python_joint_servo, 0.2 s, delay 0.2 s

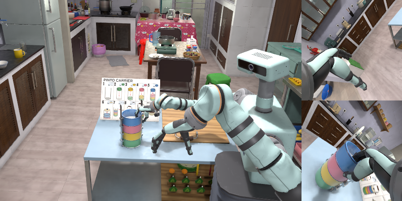R joints 38 48 -21 100 46 -87 74, 600 -319 181, 26 -5 -96, 93 -24 27, 25, tips 13 19 104, 21 57 106, 6 56 105. L joints -8 110 57 98 141 -112 59, 373 420 520, 0 0 -100, -100 0 0, 81, tips 13 10 103, 18 -89 104, 3 -90 105. Torso joints 280. Base. Camera 351 1077 988, 12 -89 -43, -99 -15 3
right.servo_j([0.658, 0.841, -0.368, 1.753, 0.796, -1.510, 1.288])
right.gripper.move(0.025)
right.move_thumb(0.013, 0.019, 0.104)
right.move_index(0.021, 0.057, 0.106)
right.move_middle(0.006, 0.056, 0.105)
left.servo_j([-0.146, 1.913, 0.988, 1.714, 2.468, -1.959, 1.035])
left.gripper.move(0.081)
left.move_thumb(0.013, 0.010, 0.103)
left.move_index(0.018, -0.089, 0.104)
left.move_middle(0.003, -0.090, 0.105)
torso.move(0.280)
base.move(0.000, 0.000, 0.000)

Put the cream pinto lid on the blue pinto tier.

right.servo_j([0.682, 0.851, -0.352, 1.765, 0.838, -1.554, 1.291])
right.move_thumb(0.012, 0.021, 0.104)
right.move_index(0.020, 0.058, 0.106)
right.move_middle(0.005, 0.058, 0.105)
